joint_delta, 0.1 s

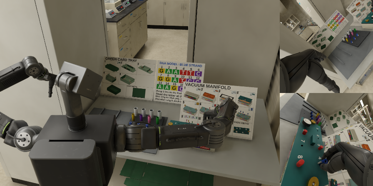R joints 53 86 -61 65 128 -65 -72, 446 -581 915, 3 1 -100, 78 62 3, 9, tips 13 27 105, 21 48 106, 5 48 106, -8 34 51, -17 31 49. L joints 145 68 -107 126 106 -75 35, 399 205 1174, 0 0 -100, -91 42 0, 81, tips 13 10 103, 18 -89 104, 3 -90 105, -11 -90 102, -24 -88 86. Torso joints 683. Base. Camera -674 -291 1780, 86 6 -50, 5 -100 -4

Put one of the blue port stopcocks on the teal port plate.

R500500500500500500500503t500498500i500502500m500502500r500500500l500501499 B500500500
